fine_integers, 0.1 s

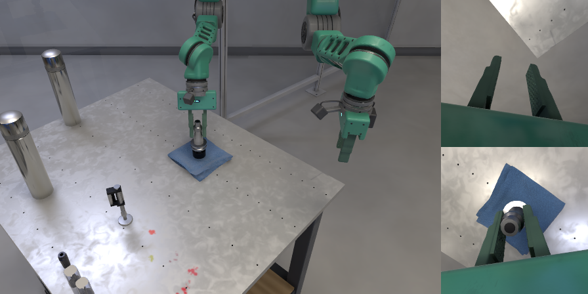R 332 62 86, 29 30 -91, 73 -68 0, 26. L 222 459 197, 0 0 -100, -82 -58 0, 40. Base. Camera 894 720 770, -54 -54 -64, -71 71 0
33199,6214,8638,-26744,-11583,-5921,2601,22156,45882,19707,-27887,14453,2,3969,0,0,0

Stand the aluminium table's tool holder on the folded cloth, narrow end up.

33273,6278,7938,-26735,-11582,-5947,7,22150,45873,19698,-27889,14454,-1,3969,-5,1,-1
